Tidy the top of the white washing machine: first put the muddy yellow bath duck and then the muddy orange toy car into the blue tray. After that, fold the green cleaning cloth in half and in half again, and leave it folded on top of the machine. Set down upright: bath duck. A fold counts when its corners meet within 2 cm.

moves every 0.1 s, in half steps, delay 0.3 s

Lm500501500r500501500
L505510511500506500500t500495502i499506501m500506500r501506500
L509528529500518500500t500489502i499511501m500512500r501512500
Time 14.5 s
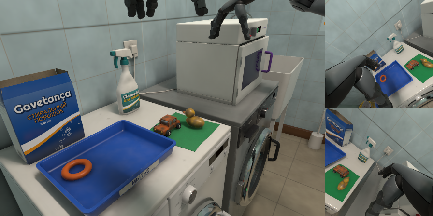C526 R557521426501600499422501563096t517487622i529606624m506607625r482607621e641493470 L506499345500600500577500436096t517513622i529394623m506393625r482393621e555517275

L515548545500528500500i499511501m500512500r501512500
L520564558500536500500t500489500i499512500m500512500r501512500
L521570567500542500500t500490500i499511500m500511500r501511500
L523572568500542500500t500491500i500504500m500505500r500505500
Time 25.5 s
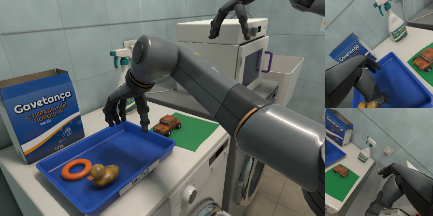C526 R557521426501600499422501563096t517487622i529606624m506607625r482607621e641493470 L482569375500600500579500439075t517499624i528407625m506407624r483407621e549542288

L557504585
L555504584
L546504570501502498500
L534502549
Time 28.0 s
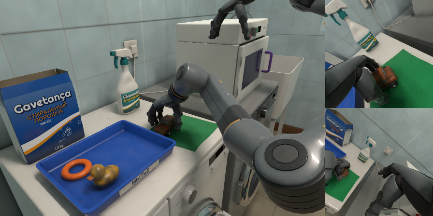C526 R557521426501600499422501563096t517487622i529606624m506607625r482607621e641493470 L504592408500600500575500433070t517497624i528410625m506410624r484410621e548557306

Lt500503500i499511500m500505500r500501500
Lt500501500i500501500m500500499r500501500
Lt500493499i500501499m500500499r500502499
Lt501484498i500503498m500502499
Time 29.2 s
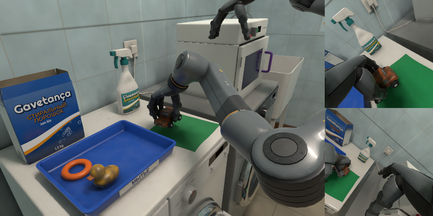C526 R557521426501600499422501563096t517487622i529606624m506607625r482607621e641493470 L503578408500600500575500434043t517486623i526425625m506427624r485424621e545551306

L493496493
hold
hold
L487500481
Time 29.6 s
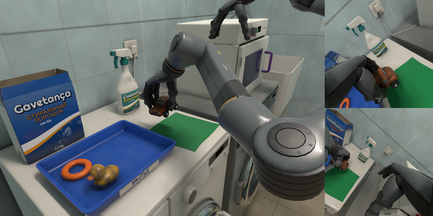C526 R557521426501600499422501563096t517487622i529606624m506607625r482607621e641493470 L500570404500600500575500433043t517486623i526425625m506427624r485424621e544548304

L468500459500498500500
L453500442e508482461
L445498429500498500500e510476455
L442500424500498500500
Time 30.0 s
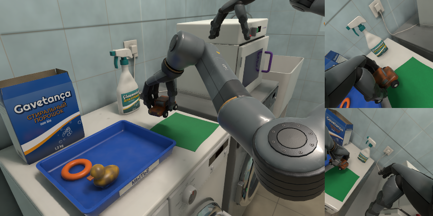C526 R557521426501600499422501563096t517487622i529606624m506607625r482607621e641493470 L499570402500600500575500433043t517486623i526425625m506427624r485424621e545548303

L440504425500496500500
L446518431
L453536442
L472558463499498502500
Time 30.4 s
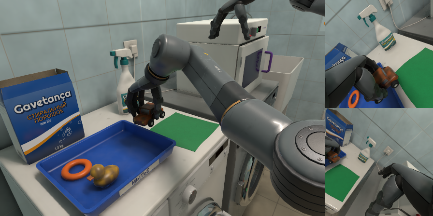C526 R557521426501600499422501563096t517487622i529606624m506607625r482607621e641493470 L487570388500600500576500435043t517486623i526425625m506427624r485424621e547544294

L489572485
L500564497
L502544501
L502532501
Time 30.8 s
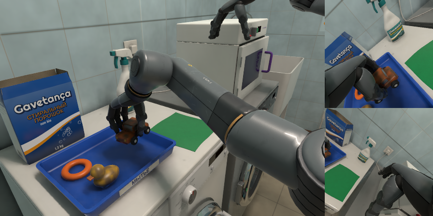C526 R557521426501600499422501563096t517487622i529606624m506607625r482607621e641493470 L477578375500600500577500436043t517486623i526425625m506427624r485424621e550544289

L500524500t500487499i500507499m500504499r500502500
L500514500t500496500i500502500m500501500r500501500
Lt500501500i500499500m500499500r500499500
Lt500501500i500498500m500498500r500498500
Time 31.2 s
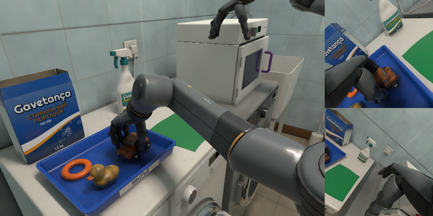C526 R557521426501600499422501563096t517487622i529606624m506607625r482607621e641493470 L477590375500600500577500436043t517486623i526425625m506427624r485424621e552549289

Lt500501500i500498500m500498500r500497500
Lt500502500i500497500m500497500r500497500
Lt500505500i501493500m500493500r499494500
Lt500504500i501492500m500492500
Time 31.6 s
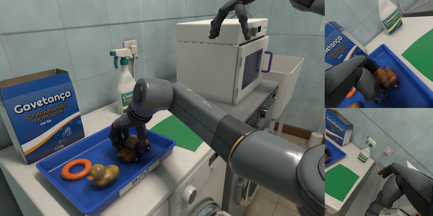C526 R557521426501600499422501563096t517487622i529606624m506607625r482607621e641493470 L477591375499600500577500436047t517488624i526424625m506426624r485423621e552549289

Lt500501500i500495500
Lt500498500i500499500
hold
hold
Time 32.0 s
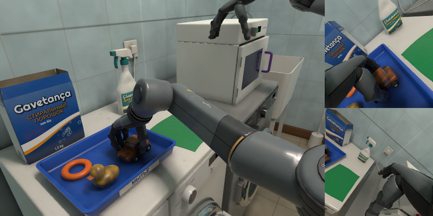C526 R557521426501600499422501563096t517487622i529606624m506607625r482607621e641493470 L477591375500600500577500436057t517492624i527418625m506420624r484417621e552549289

R500496500 L500496500
R500484500e500486500 L500484500e498482499
R503470500e500470500 L500470500e498464499
R503456500e500458500 L501456498e498456499
R502448501e500454497 L501446498e498454499
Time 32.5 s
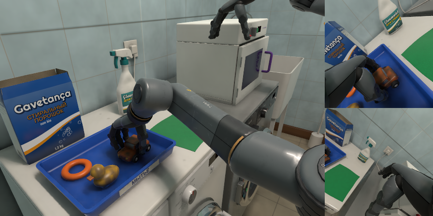C526 R557521426501600499422501563096t517487622i529606624m506607625r482607621e641493470 L477591375500600500577500436057t517490624i527416625m506417624r484416621e552549289

R500450500e500456497 L500448500e498456499
R500460500e500462500 L500460500e500462500
R500464500e500462500 L500464500e500462500
R500464500e500462500 L500464500e500462500
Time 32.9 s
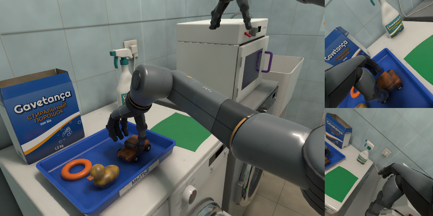C526 R557512426501600499422501563096t517487622i529606624m506607625r482607621e641485470 L477582375500600500577500436057t517490624i527416625m506417624r484416621e551540289

R500462500e500462500 L500462500e500462500
R501462498e500462500 L502462501e500464500
R501464498e500464500 L502464501e500464500
R502472501e500468503 L500472500e502466501
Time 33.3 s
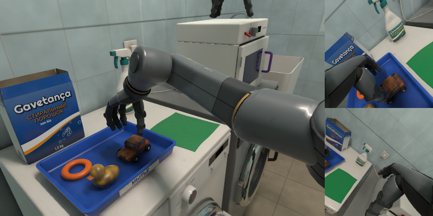C526 R557503426501600499422501563096t517487622i529606624m506607625r482607621e641476470 L476573375500600500577500436057t517490624i527416625m506417624r484416621e551532289

R502486501e500478503 L500486500e502476501
Le502492501
hold
L498498499
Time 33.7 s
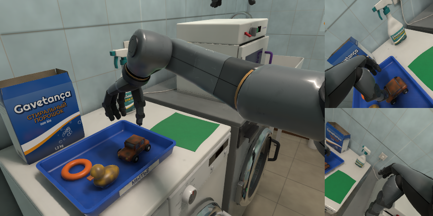C526 R557495426501600499422501563096t517487622i529606624m506607625r482607621e641468470 L477565375500600500577500436057t517490624i527416625m506417624r484416621e551524289

hold
R500498500
R500498500 Lt500501500i500498500m500502499
Lt500507501i501491501m500516492r501512497
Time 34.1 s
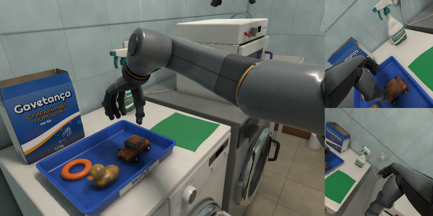C526 R557495426501600499422501563096t517487622i529606623m506607625r482607621e641467470 L476565375500600500577500436057t517490624i527416625m506417624r484416621e552523289

Lt500515500i502484500m500532476r502530484
Lt500519498i501483499m500534460r503541461
Lt500515497i501487498m500522461r502529456
Lr500513464
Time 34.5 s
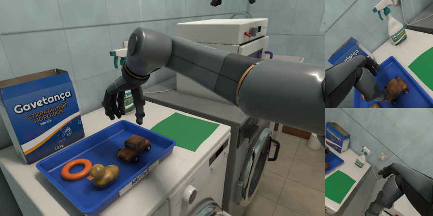C526 R557495426501600499422501563096t517487622i529606623m506607625r482607621e641467470 L476565375500600500577500436059t517495624i527410626m506427619r485423619e552523289

Lm500501491
Lm500500497r500500493
hold
Lr500500499
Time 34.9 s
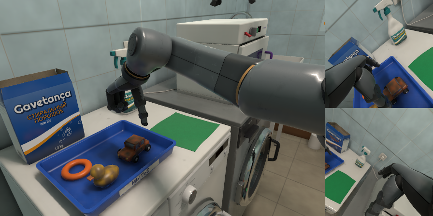C526 R557495426501600499422501563096t517487622i529606623m506607625r482607621e641467470 L477565375500600500577500436069t516512622i529395624m506456577r487460571e552523289

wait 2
L527506507505494504500t500488502i499505501
L554514514510488507500i499511501
L576522520513484509500t500493502i499509501
L591526524516480512500t500493501i500503500m500500499r500500499
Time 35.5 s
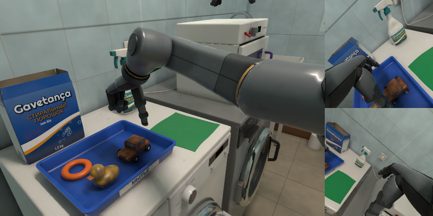C526 R557495426501600499422501563096t517487622i529606623m506607625r482607621e641467470 L479565376499600501578502438067t516510622i529396624m506456575r487460567e553524288

L597528526517478514500t500498500i500498499r500499500
L599528527517476514500t501500500i500501500r500500501
L599528527518476513500t500496501i499506501r500500499
L599530527518478513500t500500499i500501500m500500501r500501500
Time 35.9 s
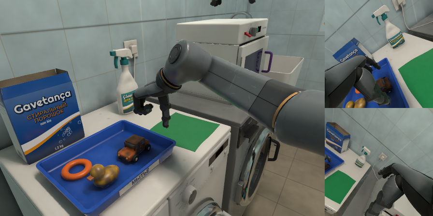C526 R557495426501600499422501563096t517487622i529606623m506607625r482607621e641467470 L494570380491599510585513448053t517500624i528404626m506456575r487460566e560531283

L599530527517478514500t500498500i500501500
L599530530517478514500t500494500i500505500m500500498r500500499
L601532531518478513500t500501500i500499499m500501500r500499500e586550525
L598534528518478513500t500499500i500501500m500501500e580540523
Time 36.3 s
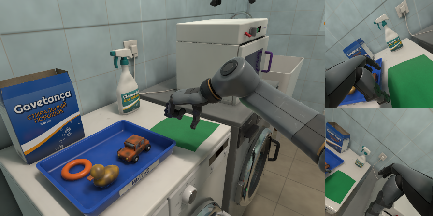C526 R557495426501600499422501563096t517487622i529606623m506607625r482607621e641467470 L515576386478595521590528467050t517498624i528407626m506456575r487460566e577546282

L583544525516482512500t500504499i500498499m500500501r500500501e568528522
L565558519510486510500t500503500e553520519
L536564511506492505500e529510511
L512560504502498501500i500499500
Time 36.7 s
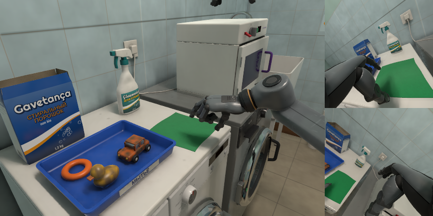C526 R557495426501600499422501563096t517487622i529606623m506607625r482607621e641467470 L536582392465589529591540487048t517497624i528408625m506457575r487459566e596557287

L500550500
L498536499
L500518500
hold
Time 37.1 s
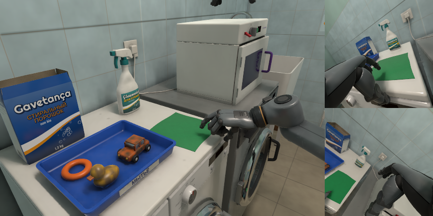C526 R557495426501600499422501563096t517487622i529606623m506607625r482607621e641467470 L543595394460587530590544493051t517500624i528408625m506456575r487460567e603560290

hold
hold
hold
L500502500
L501504498
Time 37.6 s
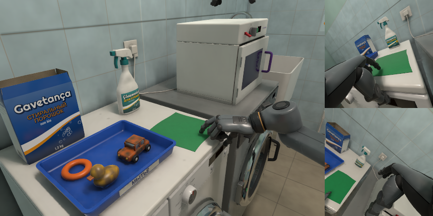C526 R557495426501600499422501563096t517487622i529606623m506607625r482607621e641467470 L542599394460587530590544493051t517500624i528407625m506456575r487460567e603560290

L501504498
L500504500
L500504500
L500504500
L500504500
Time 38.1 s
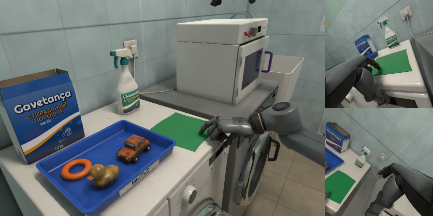C526 R557495426501600499422501563096t517487622i529606623m506607625r482607621e641467470 L542600394460587530590544493051t517500624i528407625m506456575r487460567e603560290

L500504500
L504504498
L509504494
L517504487
